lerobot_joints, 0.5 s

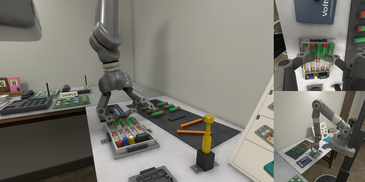R joints -21 52 -8 140 -3 -23 39, 376 56 50, 14 -2 -99, 98 -14 14, 24, tips 0 -25 158, 30 120 161, 0 22 160, -30 118 163. Torso joints 972. Camera 184 -407 270, 47 85 -24, 87 -49 -3
{"j1.pos": -21.5, "j2.pos": 52.2, "j3.pos": -8.0, "j4.pos": 140.3, "j5.pos": -2.7, "j6.pos": -22.7, "j7.pos": 38.8, "grip.pos": 15, "thumb_x.pos": 0.0, "thumb_y.pos": -25.3, "thumb_z.pos": 158.0, "index_x.pos": 30.3, "index_y.pos": 120.1, "index_z.pos": 161.2, "middle_x.pos": 0.0, "middle_y.pos": 21.5, "middle_z.pos": 159.7, "ring_x.pos": -30.3, "ring_y.pos": 117.7, "ring_z.pos": 162.5, "t1.pos": 972.1}

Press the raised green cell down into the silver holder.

{"j1.pos": -21.1, "j2.pos": 55.6, "j3.pos": -7.7, "j4.pos": 137.9, "j5.pos": -2.2, "j6.pos": -23.7, "j7.pos": 38.9, "grip.pos": 16, "thumb_x.pos": 0.0, "thumb_y.pos": -24.7, "thumb_z.pos": 158.1, "index_x.pos": 30.3, "index_y.pos": 124.6, "index_z.pos": 156.8, "middle_x.pos": 0.0, "middle_y.pos": 21.4, "middle_z.pos": 159.6, "ring_x.pos": -30.3, "ring_y.pos": 123.9, "ring_z.pos": 157.7, "t1.pos": 972.0}
